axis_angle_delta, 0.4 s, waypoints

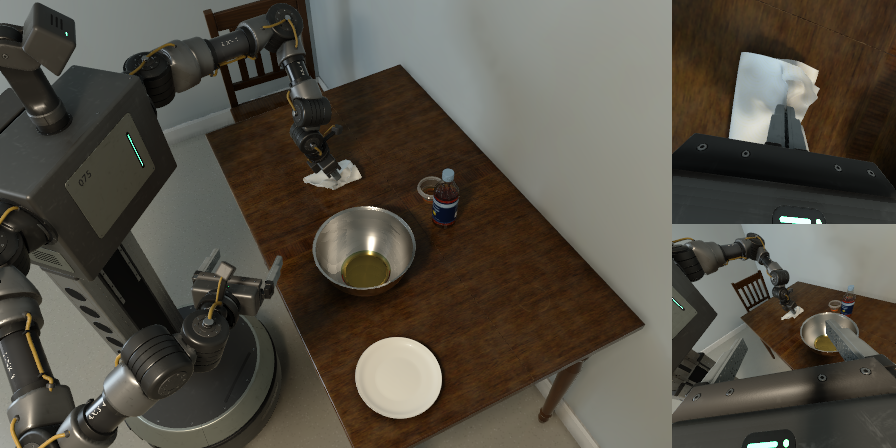R 477 -93 1184, -17 94 -30, 99 17 -2, 110. L 400 495 795, 23 27 -94, 76 -65 0, 2. Camera 908 -574 2016, -28 57 -77, 93 35 -9

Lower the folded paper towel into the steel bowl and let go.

right position: 0.0 -0.1 0.0
left position: 3.2 -4.9 12.1; rotation: 0.41 -0.25 -0.88 3.2; gripper: 0.0
